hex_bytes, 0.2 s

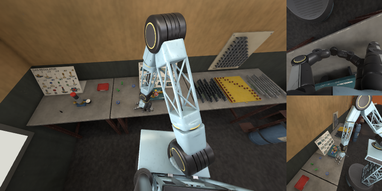R 22 896 436, 0 100 -1, -94 0 34, 18, tips 0 -23 158, 30 111 168, 0 18 160, -30 114 166. Base. Camera 1770, 0 83 56, 100 0 0

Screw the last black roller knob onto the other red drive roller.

7E37F87498038007ABFAC80080C7FC8007E281E8007F17FA8007D6814800800800
